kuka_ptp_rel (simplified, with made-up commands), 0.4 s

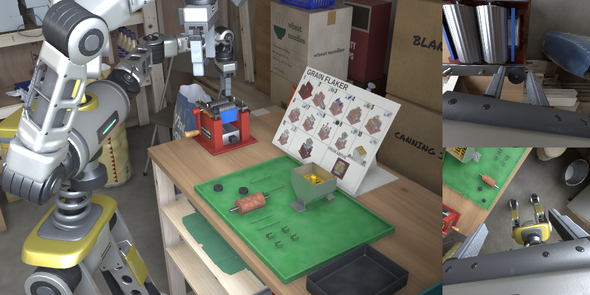R joints 157 -4 -119 60 -19 104 -125, 339 39 506, 0 0 -100, 0 -100 0, 110. L joints 46 96 -52 53 -84 88 167, 250 726 163, 0 0 -100, -47 88 0, 37. Torso joints 446. Base. Camera 564 -904 817, -18 86 -48, 98 18 -5

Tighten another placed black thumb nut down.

L: PTP_REL {A1 -0.09, A2 0.26, A3 -0.25, A4 0.23, A5 0.34, A6 -0.19, A7 0.19}
L: GRIP(0.0)
